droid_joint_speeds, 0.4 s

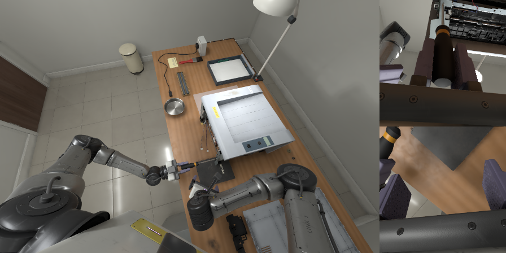R joints 60 14 -119 139 24 -110 130, 232 -41 194, 47 -1 -88, -2 -100 0, 94. L joints 24 46 -99 112 -101 -44 130, 279 70 134, 63 -78 0, 78 63 -2, 24. Torso joints 460. Base. Head 24 66. Camera 214 25 826, 37 17 -91, 41 -91 0

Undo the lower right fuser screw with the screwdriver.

[-0.01, -0.02, 0.00, -0.01, 0.00, 0.00, 0.00, 0.00, -0.01, 0.07, -0.03, 0.04, -0.04, -0.03, 0.55, 1.00, 0.000, 0.000, -0.001, -0.002, 0.00, 0.00]
